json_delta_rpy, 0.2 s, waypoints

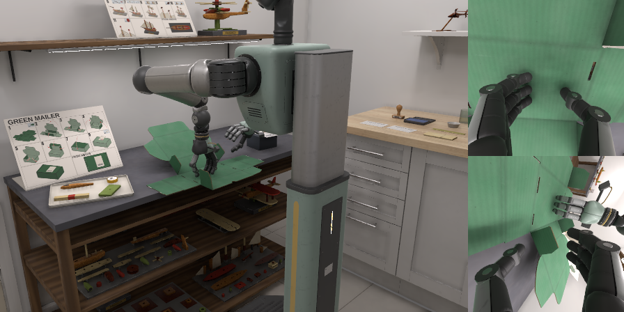R 504 -193 887, 3 89 -46, -30 45 84, 70, tips 0 -45 145, 23 43 147, 0 43 147, -23 43 147. L 447 34 820, 1 -1 -100, 0 100 -1, 46, tips 0 33 145, 23 -31 146, 0 -31 146, -23 -31 146. Base. Camera -847 1070 1423, 69 -65 -31, -69 -73 -1

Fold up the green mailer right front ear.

{"right": {"position": {"x": -41.0, "y": -13.2, "z": 0.4}, "rotation": {"roll": -5.2, "pitch": 6.7, "yaw": -6.8}, "grip": 0.42, "thumb": {"thumb_x": 0.0, "thumb_y": 5.2, "thumb_z": 0.0}, "index": {"index_x": 0.0, "index_y": -12.0, "index_z": 0.0}, "middle": {"middle_x": 0.0, "middle_y": -12.0, "middle_z": 0.0}, "ring": {"ring_x": 0.0, "ring_y": -12.0, "ring_z": 0.0}}, "left": {"position": {"x": -0.3, "y": 0.9, "z": -6.3}, "rotation": {"roll": -0.6, "pitch": 0.2, "yaw": -0.1}, "thumb": {"thumb_x": 0.0, "thumb_y": 0.1, "thumb_z": 1.0}, "index": {"index_x": 0.0, "index_y": -0.1, "index_z": -0.2}, "middle": {"middle_x": 0.0, "middle_y": 0.1, "middle_z": 0.4}, "ring": {"ring_x": 0.0, "ring_y": -0.2, "ring_z": -0.2}}, "base": {"forward": 0.0, "left": 0.1, "turn_left": 0.0}}
